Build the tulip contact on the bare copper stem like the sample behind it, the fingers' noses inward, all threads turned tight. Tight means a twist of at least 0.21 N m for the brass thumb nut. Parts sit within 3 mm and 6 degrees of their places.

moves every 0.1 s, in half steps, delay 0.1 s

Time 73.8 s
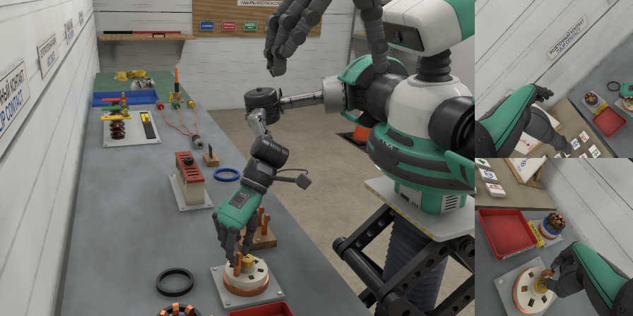C523 R504626418500600500432500427012t515528624i515565626m507545564r490541558l479540553e520575522 L525516356500600500599500511096t515512623i521394624m504394625r487393622l472396602e591539347

Rm500499507r500500503l500500502
Rr500500502l501500502
Rm499501504r500500502
R500484500r500500502e497486500
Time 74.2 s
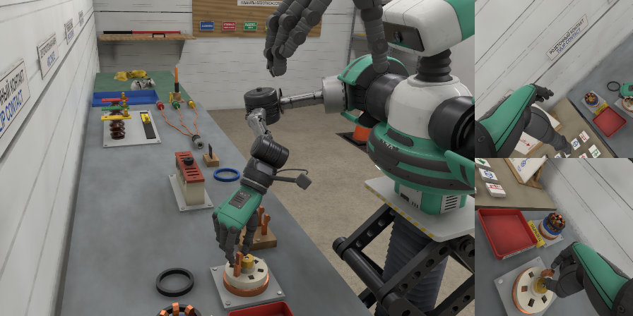C523 R504626418500600500432500427011t515528624i515566626m507543572r490540563l479539557e520575522 L525516356500600500599500511096t515512623i521394624m504394625r487393622l472396602e591539347

R501462502t500499500i500501500r500500502l500500502e496476501
R503454529500508500500r500500502e498476523
R505462566500520500500l500500502
R506482599500528500500
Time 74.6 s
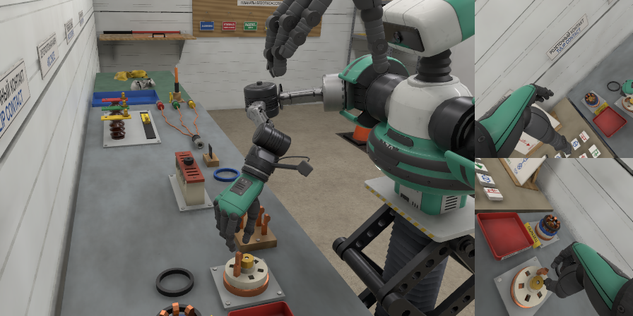C523 R505619423500600500428500430013t515527624i515567626m506543574r490540566l479539559e520571524 L525517356500600500599500511096t515512623i521394624m504394625r487393622l472396602e591539347

R507504616500532500500
R508520623500536500500e533502597
R509522625502536499500e540498596
R508520617502534499500e545498590
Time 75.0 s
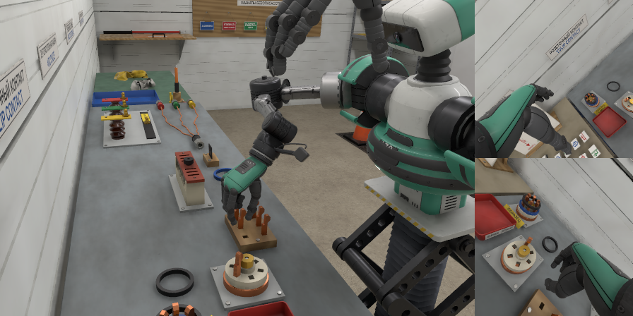C523 R506620447500600499414499450013t515527624i515567626m506543574r490540566l479539560e525571544 L525516356500600500599500511096t515512623i521394624m504394625r487393622l472396602e591539347

R508520607502532499500e549498582
R506516586503524500500e542494564
R504512561503516500500
R502506534502510499500
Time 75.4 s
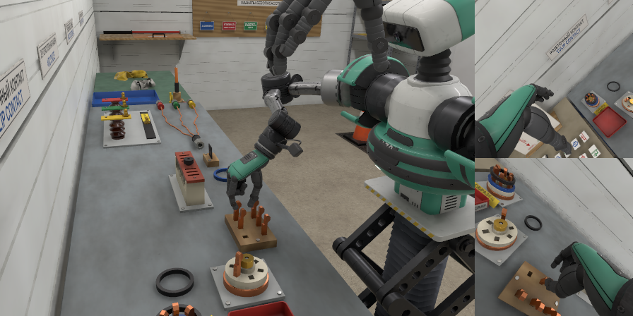C523 R508624468500600500405500468013t515527624i515567626m506543574r490540566l479539560e535570561 L525516356500600500599500511096t515512623i521394624m504394625r487393622l472396602e591539347

R500502513
hold
hold
R500512500
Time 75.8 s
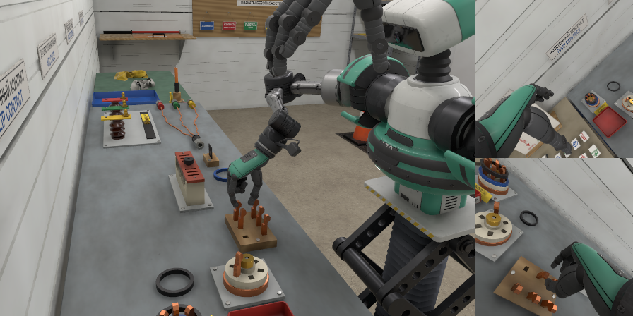C523 R508624471500600500404500471013t515527624i515567626m506543574r490540566l479539560e537570564 L525516356500600500599500511096t515512623i521394624m504394625r487393622l472396602e591539347

R500524500
R502528499
R502526499t500502500i500496500
R500516500t500505500i500494500
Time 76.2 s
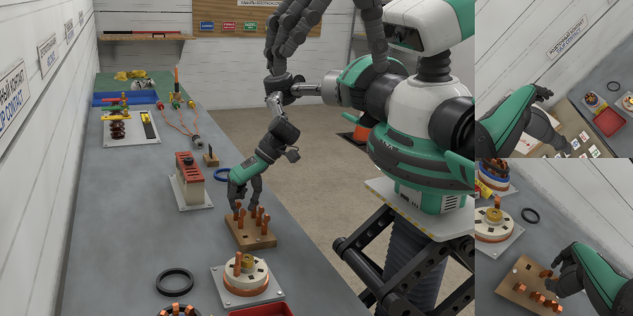C523 R508629471500600500404500471013t515527624i515567626m506543574r490540566l479539560e537571564 L525516356500600500599500511096t515512623i521394624m504394625r487393622l472396602e591539347

Ri500494500
R500502500t500504500i501494500
Rt500504500i501494500
Ri501494500
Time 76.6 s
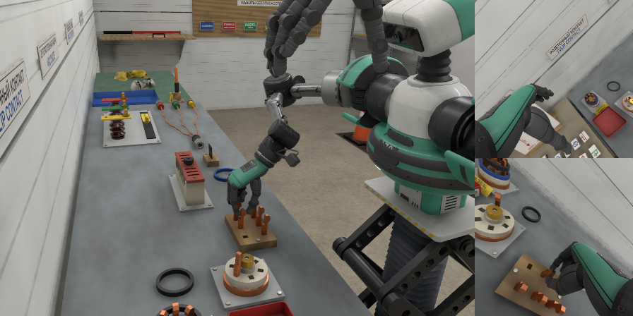C523 R508631471500600500404500471005t515532624i516560626m506543574r490540566l479539560e537572563 L525516356500600500599500511096t515512623i521394624m504394625r487393622l472396602e591539347

Rt500502499i500496498
Rt501507498i501492497m500500499r500500498l500500498
Rt501512496i501489495m501500497r500500497l501500497
R500496500i502490496
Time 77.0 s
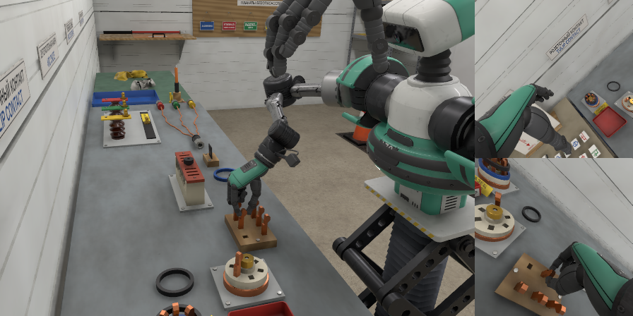C523 R508631471500600500404500471003t515532624i516557626m506543573r490541565l479539559e537572563 L525516356500600500599500511096t515512623i521394624m504394625r487393622l472396602e591539347

R501478502t501512496i502489496m500500497r500500497l501501497
R502456496500496500500m500500497r500500497
R501438473500478500500t501511497m500500497l500500498
R503434443500454500500m500500497r500500497l500500498
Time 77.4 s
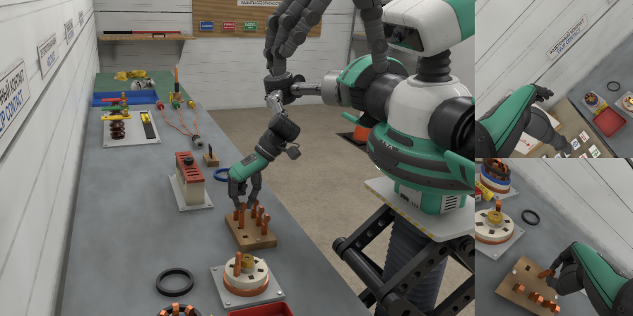C523 R508625470500600500405500468002t515534624i516558625m506544569r490540561l479540555e537571564 L525516356500600500599500511096t515512623i521394624m504394625r487393622l472396602e591539347

R504448414500426500500e472478469
R508468393500408500500m500500497r500501497l500501498e462484451
R509478384500402500500e457492435
R506482381498400501500m500500497l500501498
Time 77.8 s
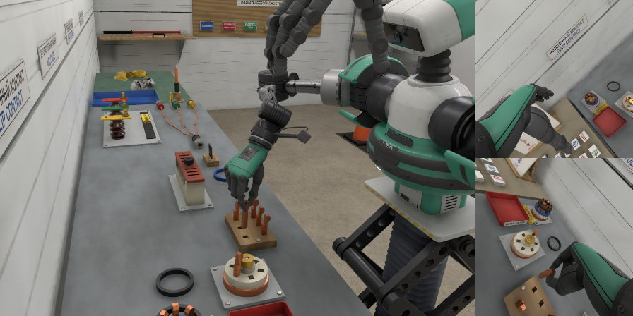C523 R509615450500600501438501422002t515533624i516557625m507544566r491541558l479540553e531567556 L525516356500600500599500511096t515512623i521394624m504394625r487393622l472396602e591539347

R505480382498400501500m500501498r499501498
R507484386497402500500
R506498397497412500500
R507518417497428500500
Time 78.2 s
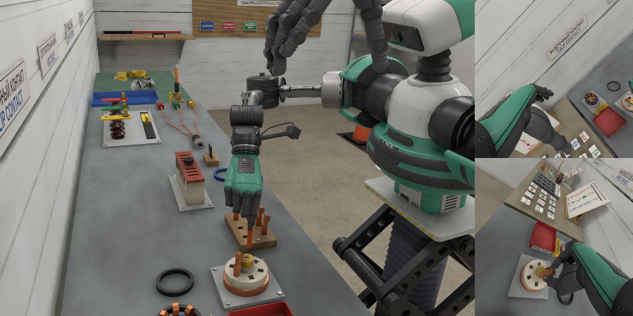C523 R510612426500600501506501400003t515533624i516557625m507545564r490542556l478541551e521567535 L525516356500600500599500511096t515512623i521394624m504394625r487393622l472396602e591539347

R505532452497458500500
R501536486
R500522503
R501508502
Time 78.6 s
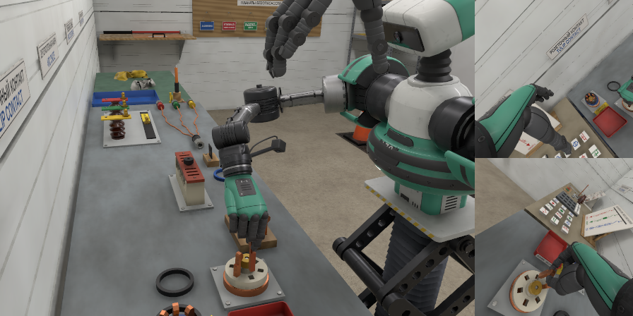C523 R511618417500600500531500405003t515533624i516557625m507545564r490542556l478541551e520573520 L525517356500600500599500511096t515512623i521394624m504394625r487393622l472396602e591539347

hold
hold
R500506500500506500500
R501510502500510500500
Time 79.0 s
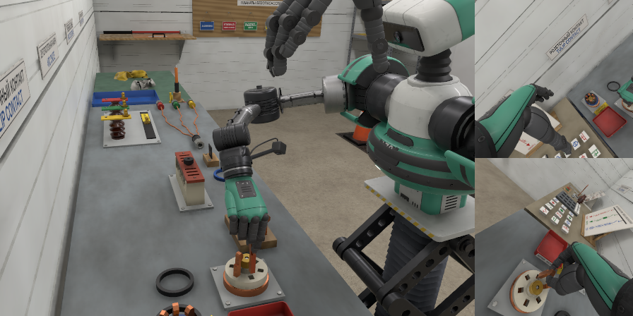C523 R511619417500600499531499405003t515533624i516557625m507545564r490542556l478541551e520573520 L525516356500600500599500511096t515512623i521394624m504394625r487393622l472396602e591539347

R501512502500508500500
R500512500
R500510500e499496498
R499506498
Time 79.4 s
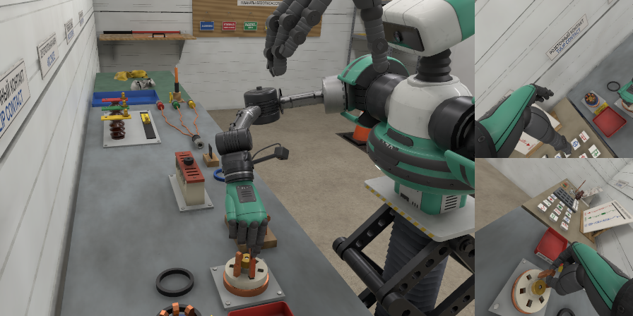C523 R511622417500600500526500404003t515533624i516557625m507545564r490542556l478541551e520574521 L525516356500600500599500511096t515512623i521394624m504394625r487393622l472396602e591539347

R499504498
R500506497
hold
hold
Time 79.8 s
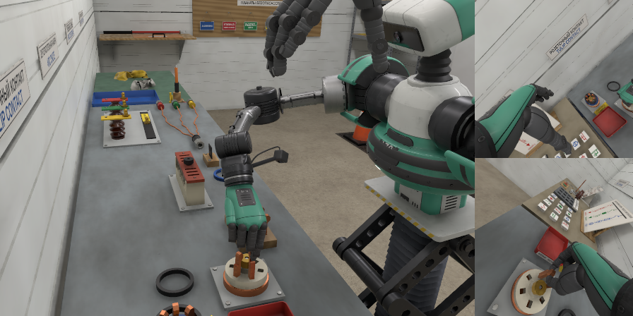C523 R511623416500600499526500404003t515533624i516557625m507545564r490542556l478541551e520574521 L525516356500600500599500511096t515512623i521394624m504394625r487393622l472396602e591539347

hold
R501506502
R501512502
R500516500
R500514500t502509498i501491498m500500499r500501500l500501500
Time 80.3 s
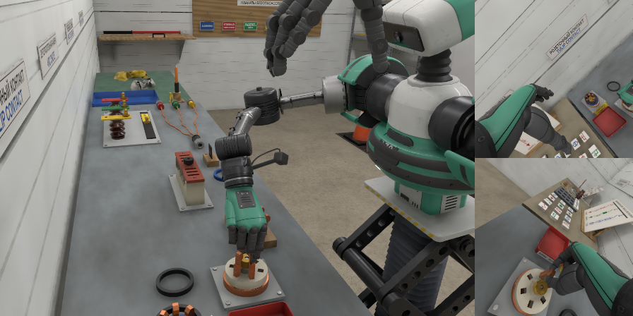C523 R511625416500600500526500404003t515533624i516557625m507545564r490542556l478541551e520575521 L525516356500600500599500511096t515512623i521394624m504394625r487393622l472396602e591539347

R501510502t500503499i500497499m500500499l500501500
Rt500499500i500500499m500500501r500499500l500499500
R500502500t500499500i500501500m500500501r500499500l500499500
Rt500498500i500502500
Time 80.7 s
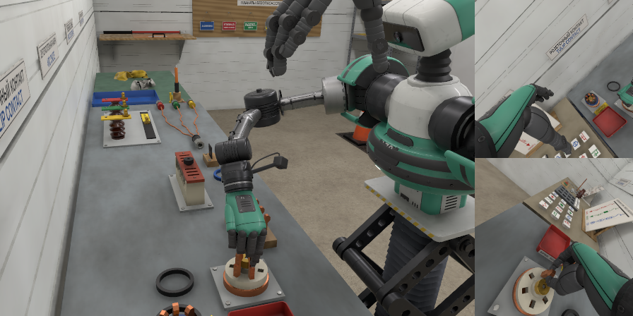C523 R511627417500600499526499404004t515532624i516558625m507545563r490542556l478542551e520576521 L525516356500600500599500511096t515512623i521394624m504394625r487393622l472396602e591539347

Rt500498500i500502500
Rt500495500i500506500m500500501r500500501l501500501
Rt500496500i499506500m500498504r500499502l501498503
Rt500499500m500499503r500499505l501499505
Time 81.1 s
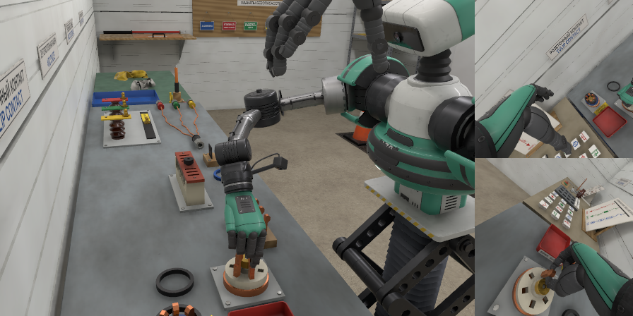C523 R511627416500600499526500404009t515529624i516561625m507545564r490541556l478541551e520576521 L525516356500600500599500511096t515512623i521394624m504394625r487393622l472396602e591539347

R500490500m500498505
R500470500m500500506l500500502
R499452514500510500500t500499500i500501500r500500502l500500502
R497450547502532499500m499501504r500500502
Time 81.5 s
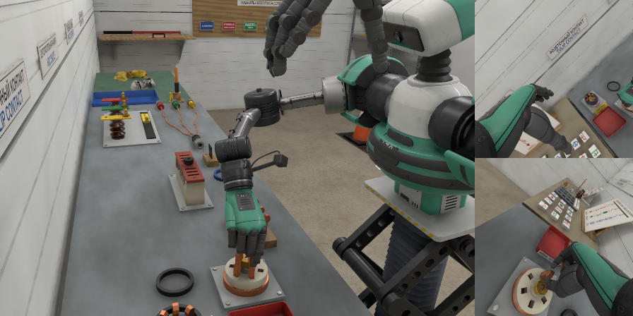C523 R511624416500600499526499404011t515528624i515566626m507542570r490540561l478540556e520575521 L525516356500600500599500511096t515512623i521394624m504394625r487393622l472396602e591539347

R493462580500554500500r500500502
R491490606500570500500r500500502l500500502
R489510620502580499500r500500502e539480620
R489518623500584497500r500500502e549486610
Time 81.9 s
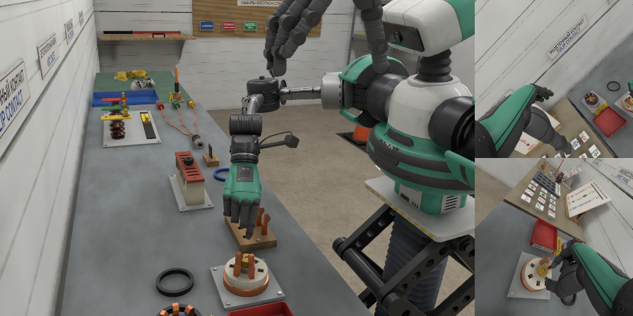C523 R509617432499600500490500400013t515527624i515567626m506543574r490540564l478539558e523569539 L525516356500600500599500511096t515512623i521394624m504394625r487393622l472396602e591539347

R489518620502584499500l501500501
R489520620502584499500r500500501
R488518618502584499500
R488518611502578499500
